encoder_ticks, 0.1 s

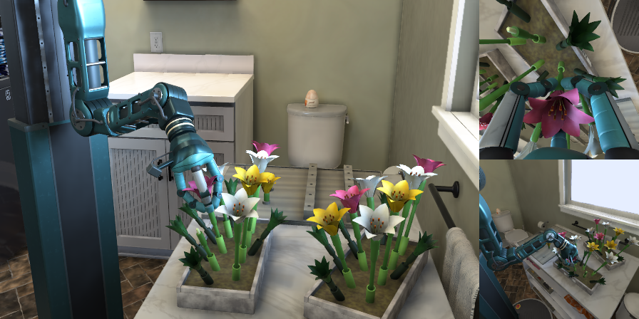R joints -10 -7 120 -22 -68 -132, 443 41 146, 27 17 -95, -83 55 -14, 8, tips 0 -11 151, 11 6 151, -12 7 152. Torso joints 793. Base. Camera 1206 -621 585, -67 67 -32, 71 71 0
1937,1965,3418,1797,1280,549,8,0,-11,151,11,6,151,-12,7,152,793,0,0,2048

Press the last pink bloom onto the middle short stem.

1937,1966,3420,1801,1275,547,9,0,-12,150,11,6,150,-13,7,152,793,0,0,2048
